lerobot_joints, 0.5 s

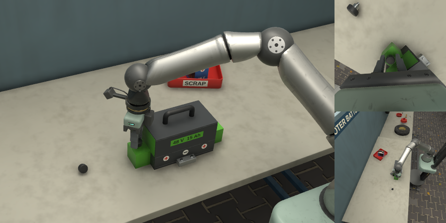R joints -19 53 48 76 -40 68 22, 472 448 922, 0 1 -100, 75 -66 0, 30. Torso joints 494. Camera -519 916 1918, 68 -39 -63, -45 -89 6
{"j1.pos": -19.3, "j2.pos": 52.9, "j3.pos": 47.8, "j4.pos": 76.0, "j5.pos": -39.5, "j6.pos": 67.7, "j7.pos": 21.6, "grip.pos": 27, "t1.pos": 494.0}

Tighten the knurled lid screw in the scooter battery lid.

{"j1.pos": -14.7, "j2.pos": 57.9, "j3.pos": 59.5, "j4.pos": 76.7, "j5.pos": -49.9, "j6.pos": 72.6, "j7.pos": -39.3, "grip.pos": 27, "t1.pos": 493.1}
